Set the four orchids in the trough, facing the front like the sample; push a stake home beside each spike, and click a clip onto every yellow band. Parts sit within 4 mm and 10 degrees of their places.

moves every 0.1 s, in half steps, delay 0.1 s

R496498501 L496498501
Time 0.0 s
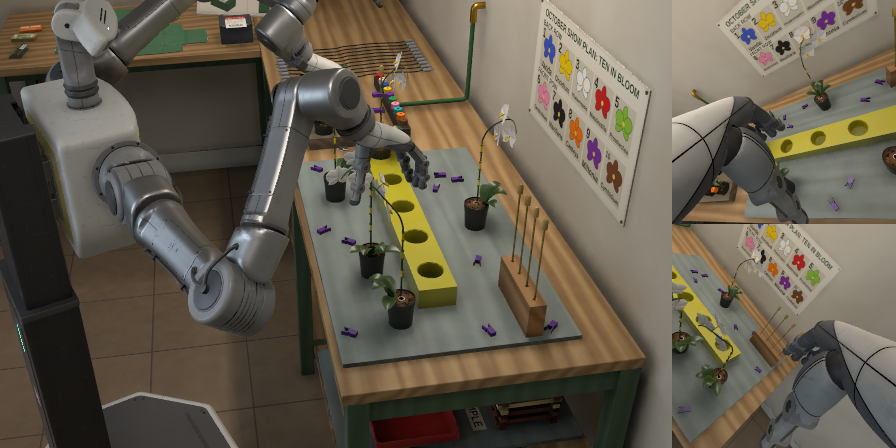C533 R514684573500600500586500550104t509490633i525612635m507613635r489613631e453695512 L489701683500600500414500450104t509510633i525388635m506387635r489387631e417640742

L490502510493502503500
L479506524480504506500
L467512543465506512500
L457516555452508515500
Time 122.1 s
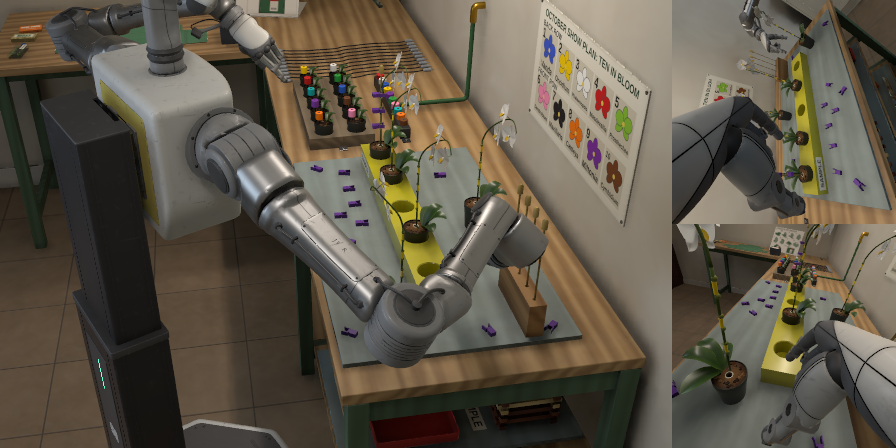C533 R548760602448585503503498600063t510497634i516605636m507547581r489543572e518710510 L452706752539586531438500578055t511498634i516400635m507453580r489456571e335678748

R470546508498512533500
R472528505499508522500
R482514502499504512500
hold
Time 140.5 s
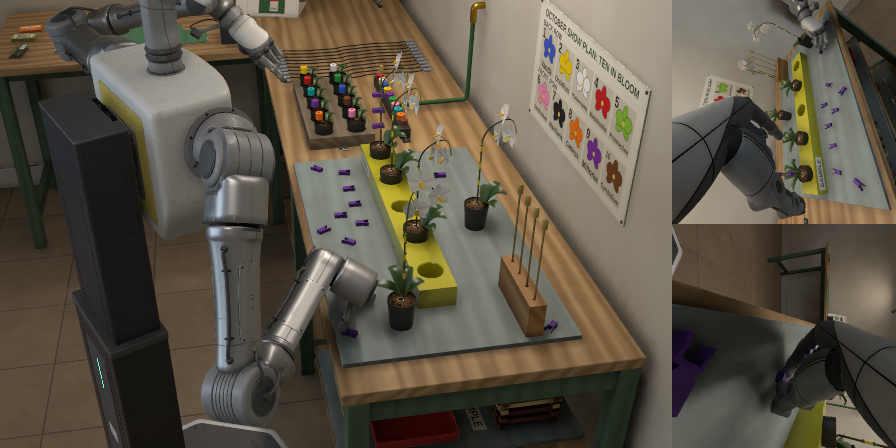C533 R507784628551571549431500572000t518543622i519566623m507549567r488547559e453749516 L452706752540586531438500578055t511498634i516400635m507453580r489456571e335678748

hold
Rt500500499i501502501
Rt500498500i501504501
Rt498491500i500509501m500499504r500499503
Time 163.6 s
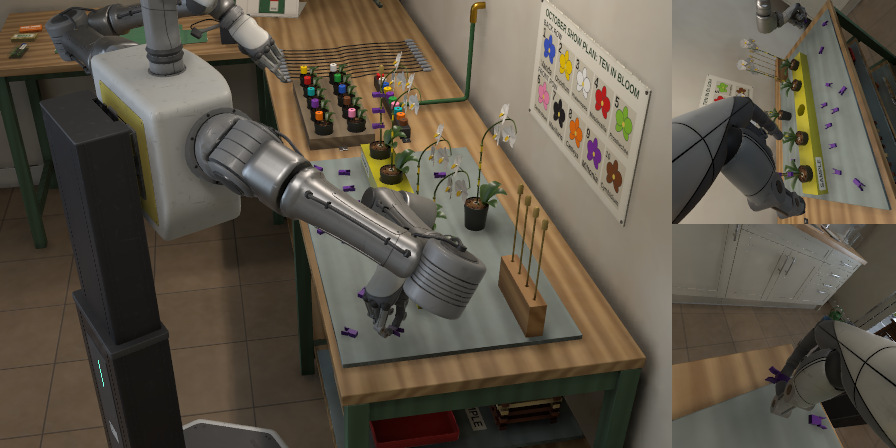C533 R518770583507600499442504419000t518542622i519566623m507549568r489547560e536696525 L452706752539586531438500578055t511498634i516400635m507453580r489456571e335678748

R484514587498438506500t503526486e555494647
R500516596498438506500t503526486e549480655
R515524596498442506500t503526486e537468654
R525532589498448506500t503526486e523466639
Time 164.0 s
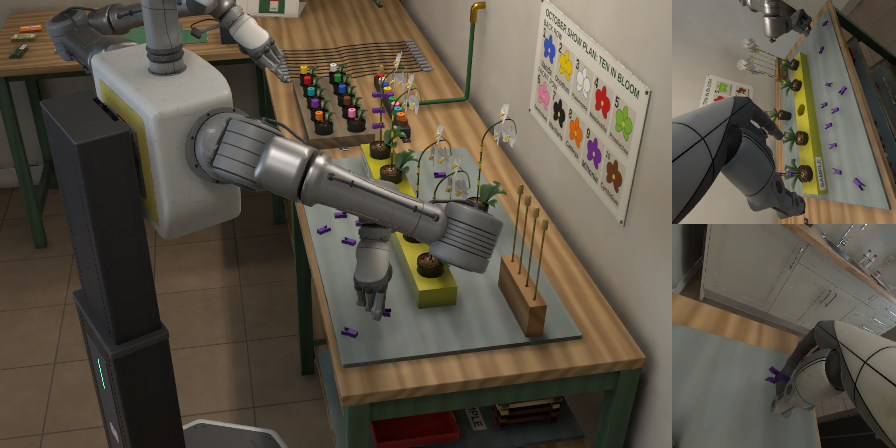C533 R514774601504600500484501401000t518542622i519566623m507549568r489547560e548695554 L452706752539586531438500578055t511498634i516400635m507453580r489456571e335678748

R524540563499460504500t503526486e509482597
R516544533502474501500t504526486i505475486e500498559
R507540510502488501500t504526486e498504530
R503528500t504526486e499500519
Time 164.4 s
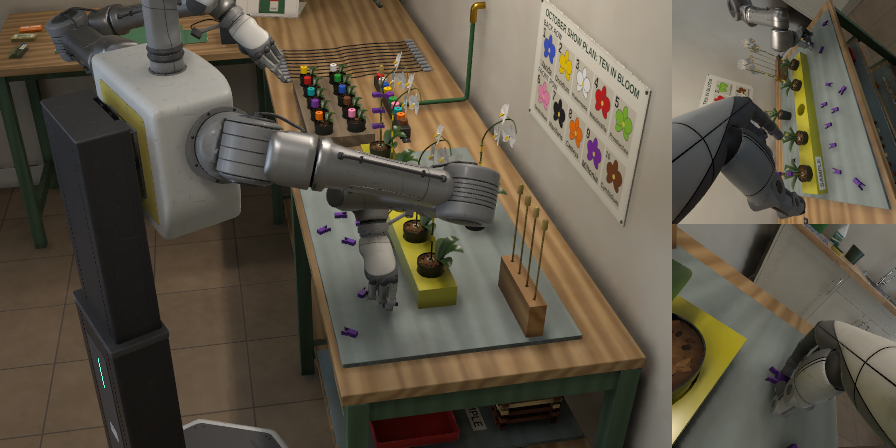C533 R518782615501600499514499401000t518542622i519566623m507549568r489547560e550691576 L452706753539587531438500578055t511498634i516400635m507453580r489456571e335678748

R500514497503500500500t504526486e500500507
Rt504527486e499500504
Rt504527486
Rt504526486
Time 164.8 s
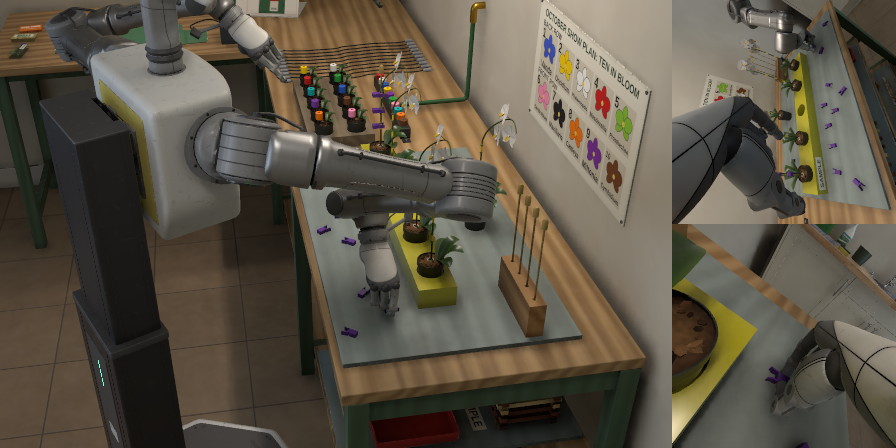C533 R519785615501600500516499401000t518542621i519566623m507549568r489547560e550690579 L452706752540586531438500578055t511498634i516400635m507453580r489456571e335678748

Rt503520490i504481490
Rt501507497i501493497
Rt500499500i500500501
Ri500501500
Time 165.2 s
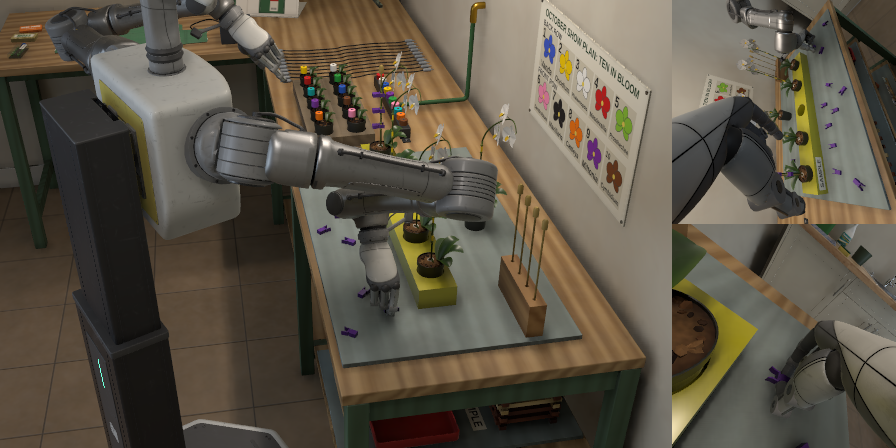C533 R519785615501600500516499401000t518542621i518566623m507549568r489547560e550690579 L452706752540586531438500578055t511498634i516400635m507453580r489456571e335678748

Rt500499500i500501501
Ri500502501
Rt500498500i500504501
Rt499491500i499509501m500499503r500499503
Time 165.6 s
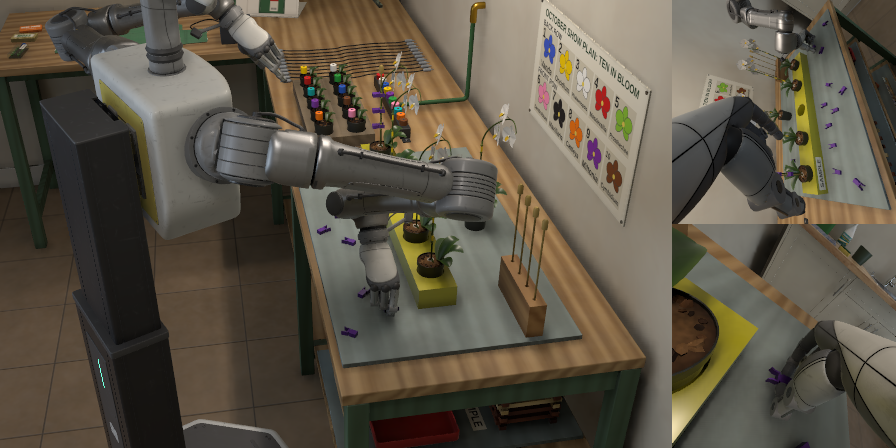C533 R519785616501600500516500401002t518540621i519566622m507549568r489547560e550690579 L452706752540586531438500578055t511498634i516400635m507453580r489456571e335678748

Rt498488501i498510502m500498507r500497506
Rt498488501i498511502m500498508r500497507
R498498496t498490501i498510503m500499508r500498507
R497480498i498509503m500500505r500499505
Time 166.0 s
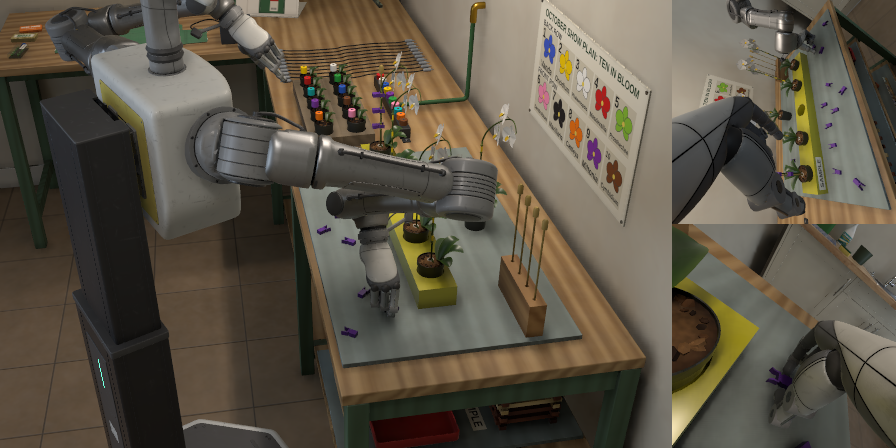C533 R519785616501600500516500401013t516530621i518572622m507547575r489544567e550690579 L452706753539586531438500578055t511498634i516400635m507453580r489456571e335678748

R494460498498504499500t500500501i500500502m500500504r500500504
R484448498498522499500t501509498i502490497m500500501r500500501
R469446495497542500500t502520495i504479492m500500497r500501497
R448438490494554498500t500501500i500499500m500500501r500500501
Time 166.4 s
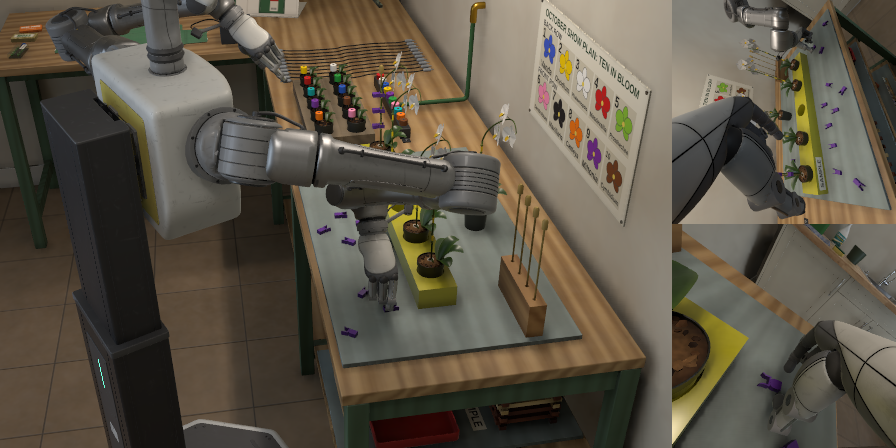C533 R517779616502600499510499400016t516528622i518574624m507547580r489543571e551687579 L452706752539586531438500578055t511498634i516400635m507453580r489456571e335678748

R430428487491558496500t499496502i499504503r500500501
R421420483491560496500i498508504
R421418476490562497500
R437422467489562502500t500499500
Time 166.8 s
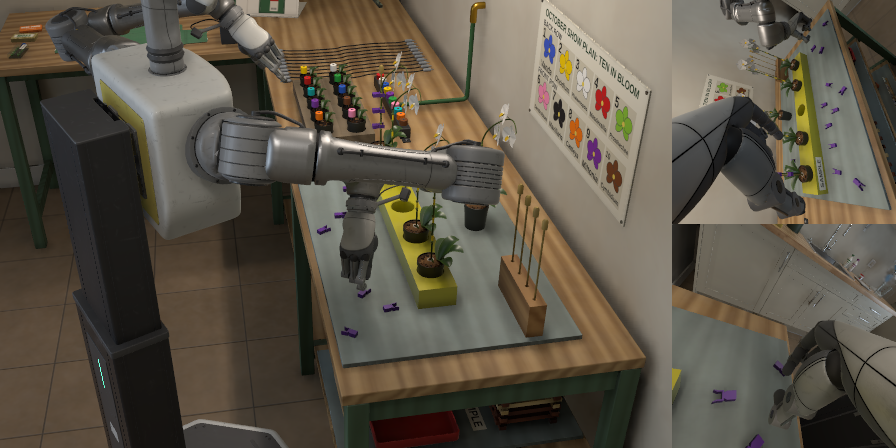C533 R504764614503600494470495405011t517531622i518571624m507547580r489544571e552681578 L452706752539586531438500578055t511498634i516400635m507453580r489456571e334678748

R458428463494562505500
R485440460499558509500
R503452458503554510500
R520462458507550510500
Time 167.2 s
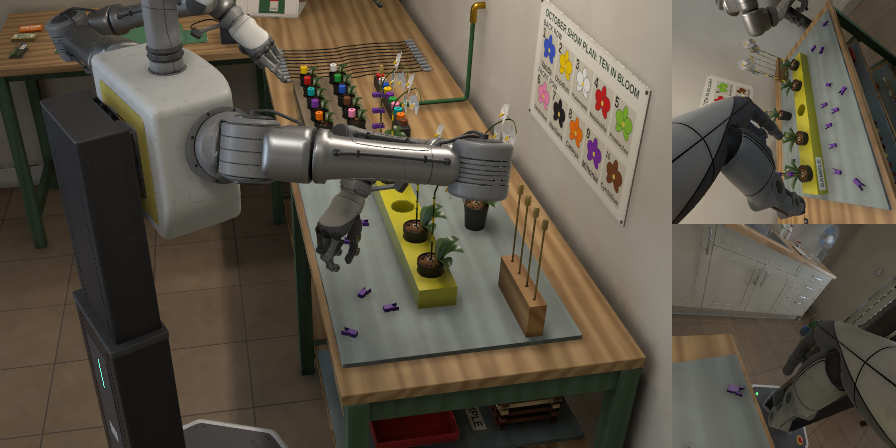C533 R495749607498599489433491426013t516530622i518572624m507547581r489544571e553672565 L452706753540586531438500579055t511498634i516400635m507453580r489456571e335678748

R533468457512550511500
R544472455516552509500e454444361
R553476454518556506500e439438361
R559478456519556504500
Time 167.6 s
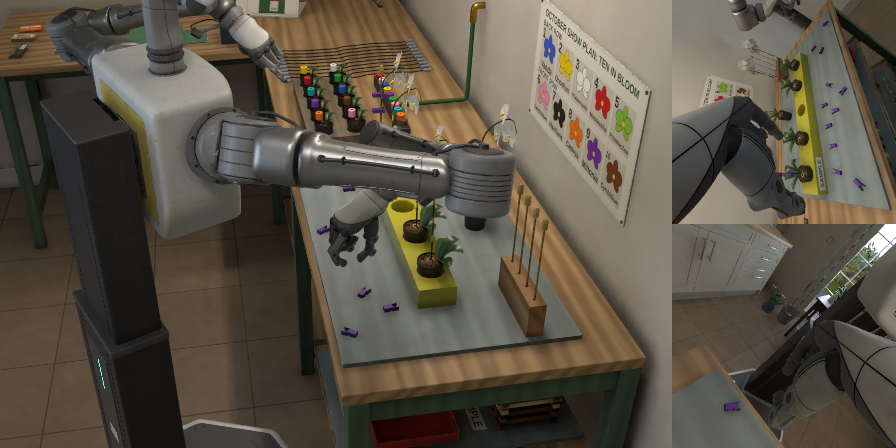C533 R503742598489599502409491459013t516530622i518572624m507547581r489544571e543658530 L452706752540586531438500579055t511498634i516400635m507453580r489456571e334678748

R560480457519556501500
R561484460518558498500
R560484464520558497500
R559486469519558494500
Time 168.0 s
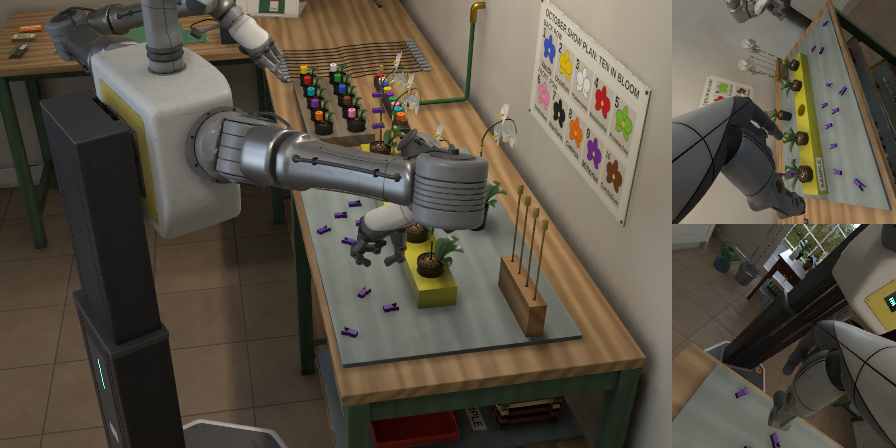C533 R516738590493598520400493499013t516530622i518572624m507547581r489544571e527648508 L452706752540586531438500579055t511498634i516400635m507453580r489456571e334678748

R558486470517558493500
R558488470516558492500
R561488470515558489500
R565488470514558488500
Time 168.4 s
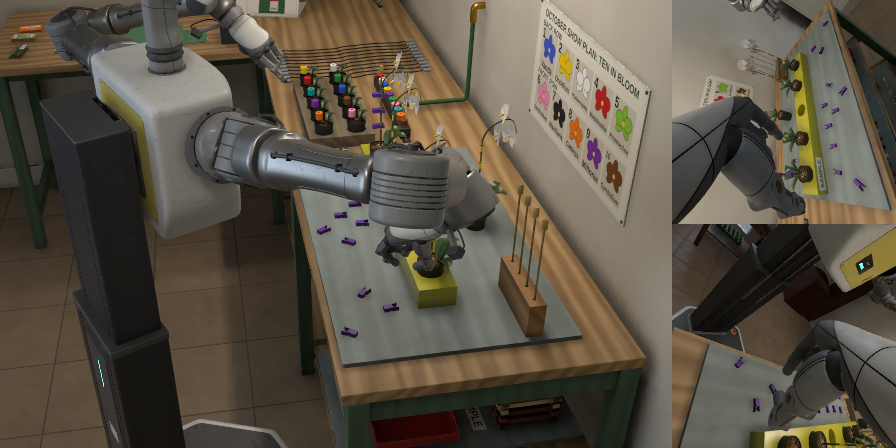C533 R527735586507595531406495535013t516530622i518572624m507547581r489544571e516641500 L452706752539586531438500579055t511498634i516400635m507453580r489456571e335678748

R571486472512558487500
R583486470510558485500
R592484467509556484500
R598482469507548487500
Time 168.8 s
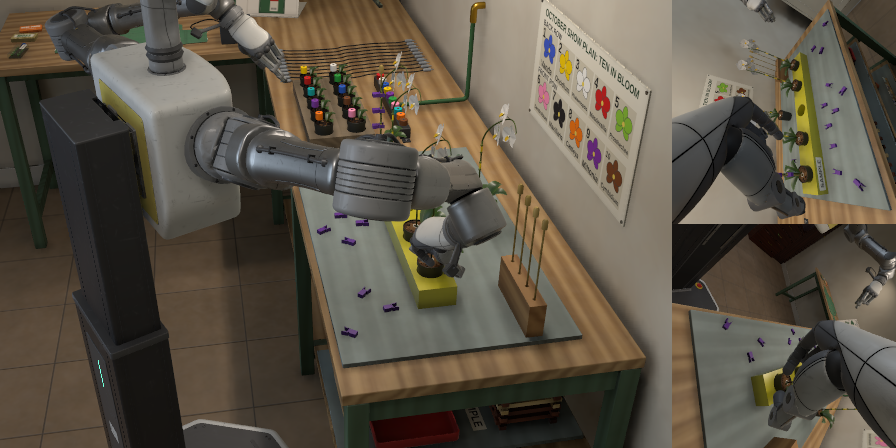C533 R544733580529590531429499570013t516530622i518572624m507547581r489544571e505635495 L452706752539586531438500578055t511498634i516400635m507453580r489456571e335678748

R598484469505538489500
R581488476503526492500
R556492483501514496500
R527494493
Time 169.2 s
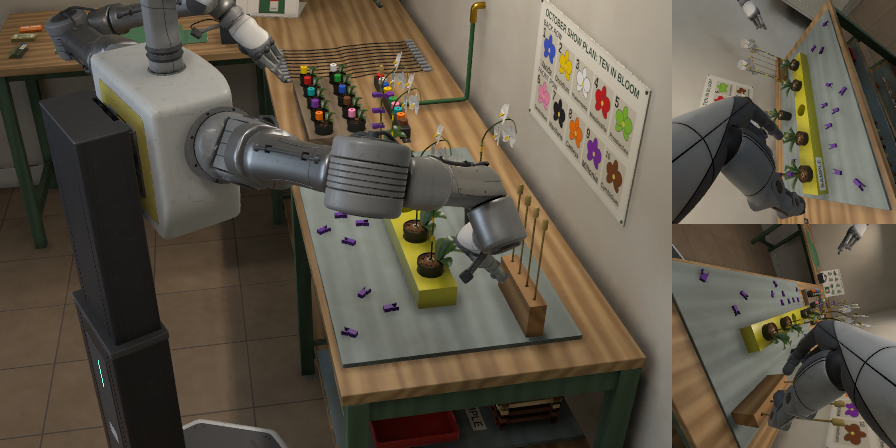C533 R564730573543587524451500587013t516530622i518572624m507547581r489544571e504634494 L452706752539586531438500578055t511498634i516400635m507453580r489456571e335678748

hold
hold
hold
hold
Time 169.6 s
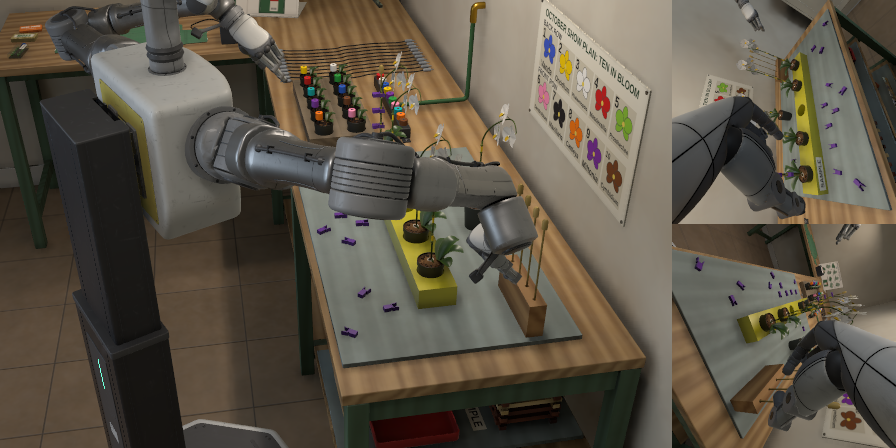C533 R568729572545586523453500588013t516530622i518572624m507547581r489544571e505634494 L452706752539586531438500578055t511498634i516400635m507453580r489456571e335678748

R498498499
B501503498
B504512494
B508525487
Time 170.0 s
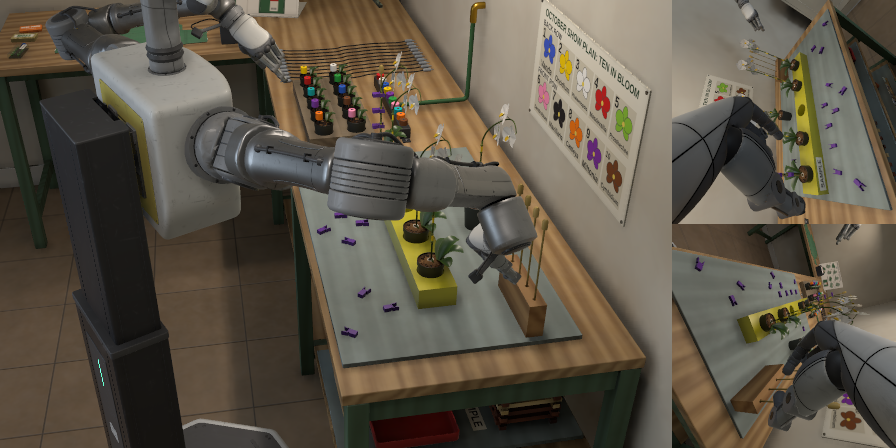C533 R568729572545586523454500589013t516530622i518572624m507547581r489544571e504634496 L453705753540586531439500579055t511498634i516400635m507453580r489456571e335678750

B513538479
B517548473
B520556470
B521560468
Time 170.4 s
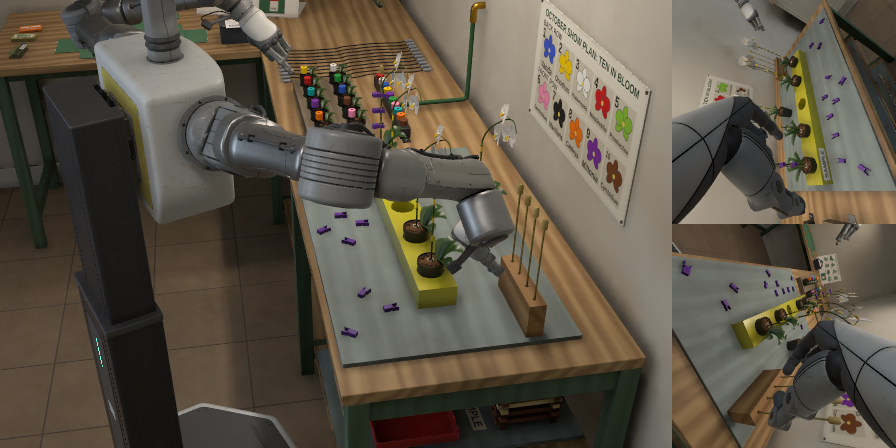C533 R560729581546586520460500592013t516530622i518572624m507547581r489544571e491634508 L458706770542586528444500583055t511498634i516400635m507453580r489456571e341678774

B521560467
B520557468
B518552471
B515543476
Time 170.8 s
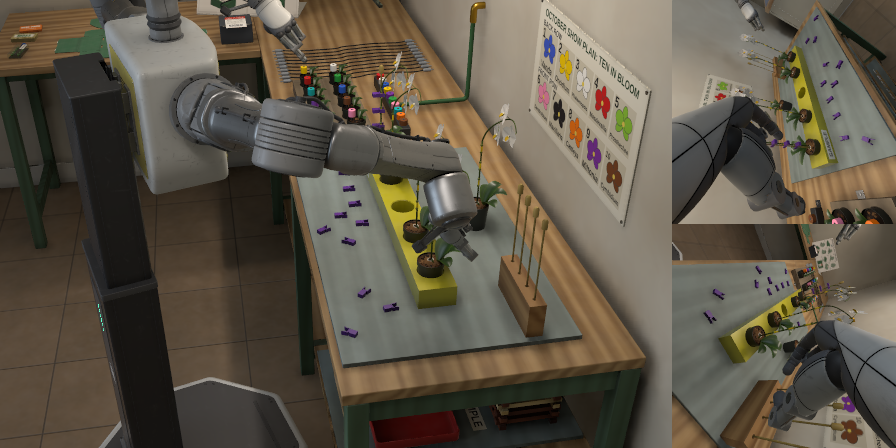C533 R551729592548586515469501595013t516530622i518572624m507547581r489544571e475634526 L467706789544586524452500588055t511498634i516400635m507453580r489456571e351678804

B511532482
B506519489
B502509495
B501510494
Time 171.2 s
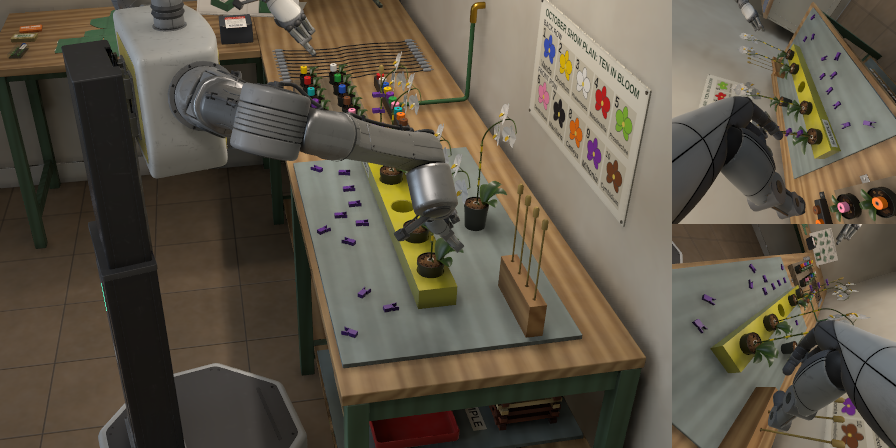C533 R548729597549586513472501596013t516530622i518572624m507547581r489544571e469634533 L472706797545587522456500590055t511498634i516400635m507453580r489456571e355678816

B503522488
B505537480
B506549475
B507557470
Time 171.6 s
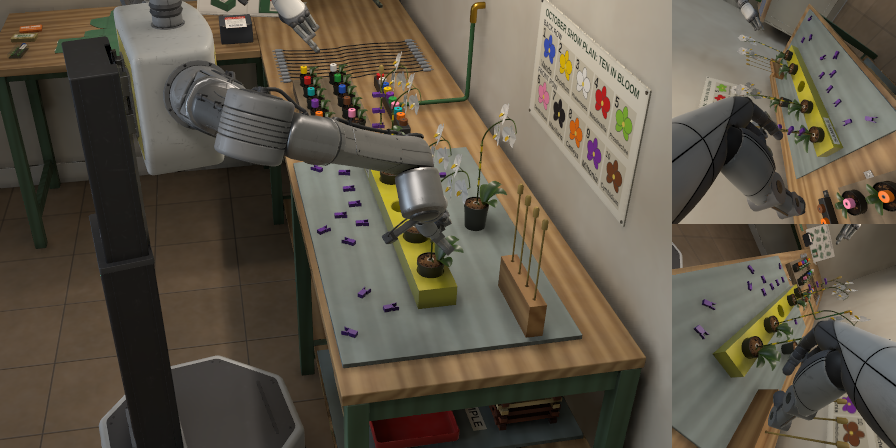C533 R542730599549586512476500597013t516530622i518572624m507547581r489544571e463634539 L475705802546586521459499591055t511498634i516400635m507453580r489456571e358678825

B508562467
B509563466
B508561468
B507555471
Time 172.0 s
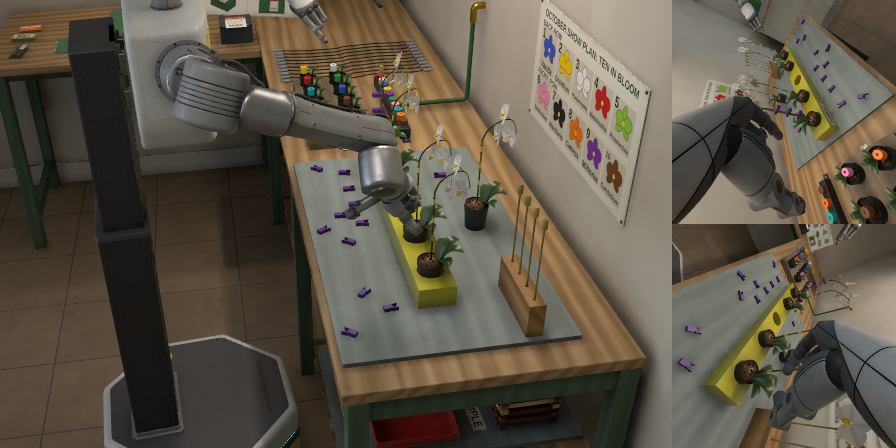C533 R528729614550586506487501599013t516530622i518572624m507547581r489544571e442634563 L482706823548586515469500595055t511498634i516400635m507453580r489456571e371678860

B506546475
B505536480
B503523488
B501510495
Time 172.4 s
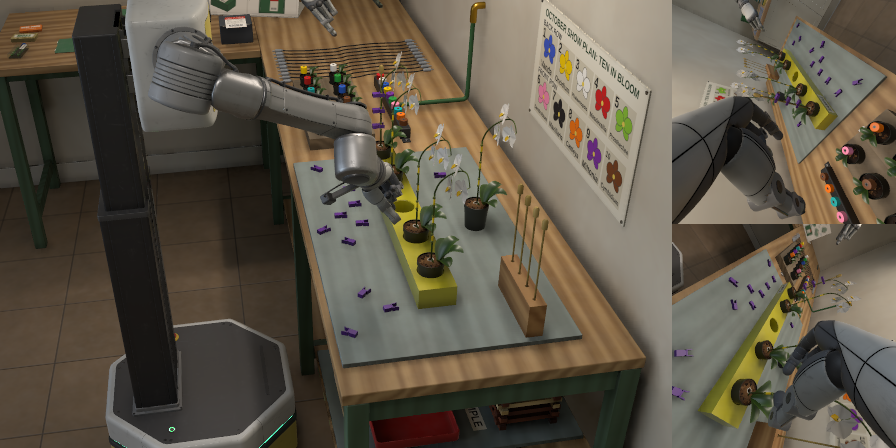C533 R521728622550586503492501600013t516530622i518572624m507547581r489544571e433634574 L488706834549587512475500597055t511498634i516400635m507453580r489456571e377678874

hold
hold
hold
hold
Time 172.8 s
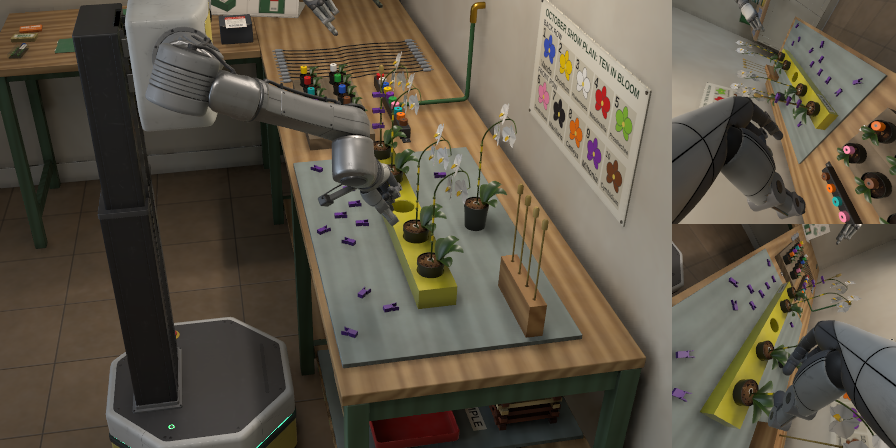C533 R521729621550586503493500600013t516530622i518572624m507547581r489544571e432634576 L488705833549586513475500597055t511498634i516400635m507453580r489456571e379678877

hold
hold
hold
hold
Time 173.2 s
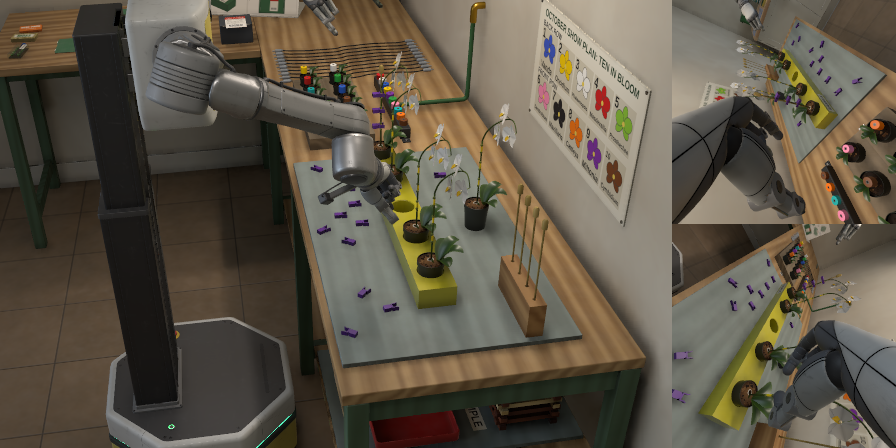C533 R521729622550586503493501600013t516530622i518572624m507547581r489544571e432634576 L488706834549586512475500597055t511498634i516400635m507453580r489456571e378678877

E497500
E479500
E449500
E420500
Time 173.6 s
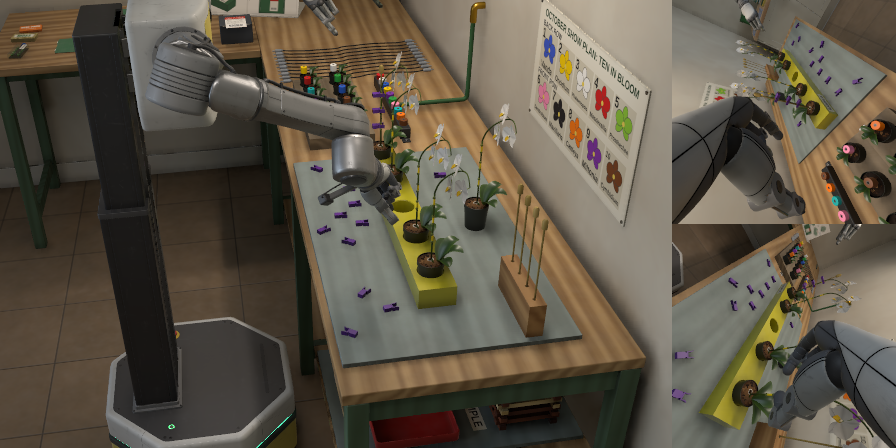C533 R521729622550586503493500600013t516530622i518572624m507547581r489544571e432634576 L488706833549586513475500597055t511498634i516400635m507453580r489456571e378678877

E407500
E415500
E443500
hold
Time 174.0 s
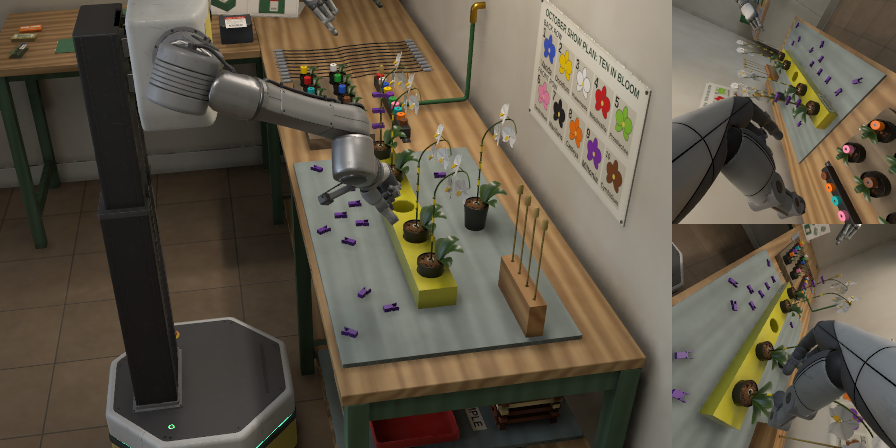C533 R521729622550586503493500600013t516530622i518572624m507547581r489544571e432634576 L488706833549586513475500597055t511498634i516400635m507453580r489456571e378678877

hold
hold
hold
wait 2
L513502488500502500500i500502500
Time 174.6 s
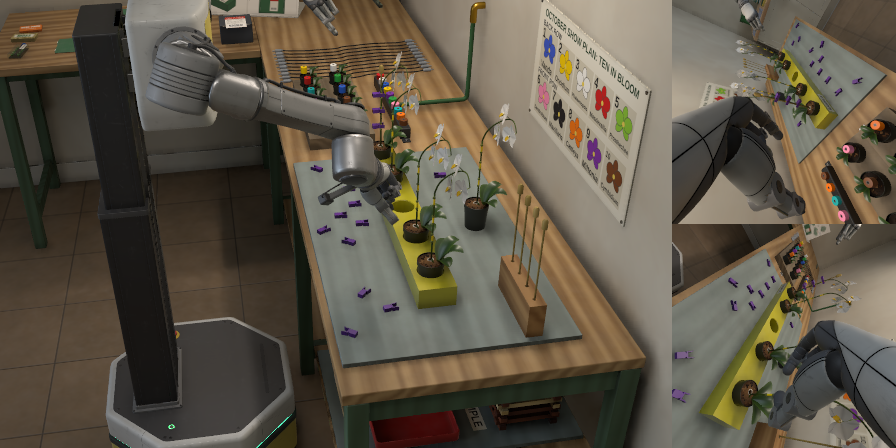C533 R521729622550586503493500600013t516530622i518572624m507547581r489544571e432634576 L488706833549586513475500597055t511498634i516400635m507453580r489456571e378678877

L530508473500506500500t500496500i500505500
L546512461501508502500t501493498i500508497
L554514455499510504500t502490494i500510493e583482509
L563514450499512504500t502490491i500510490e602536504
